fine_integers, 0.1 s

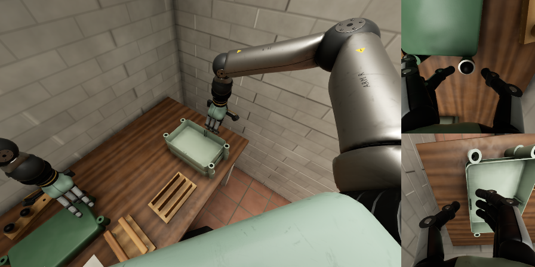R 572 -231 192, 1 0 -100, -59 81 0, 30, tips 0 -25 145, 23 23 146, 0 23 146, -23 23 146. L 457 404 111, 0 -1 -100, 86 50 -1, 51, tips 0 35 144, 23 -96 135, 0 -34 146, -23 -93 137. Base. Camera 128 -20 756, 59 -17 -79, -28 -96 0
57187,-23084,19163,-9751,29776,8,2968,0,-2486,14456,2303,2261,14644,0,2252,14645,-2303,2267,14644,45702,40443,11054,15668,27230,-155,5081,0,3488,14434,2303,-9574,13501,0,-3363,14601,-2303,-9330,13666,0,0,0

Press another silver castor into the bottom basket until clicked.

57171,-23095,19165,-9750,29773,11,2987,0,-2525,14450,2303,2273,14638,0,2264,14639,-2303,2280,14638,47063,42567,13886,15717,27202,-151,5246,0,3681,14454,2303,-10174,12947,0,-3449,14601,-2303,-10059,13044,8,-7,-7
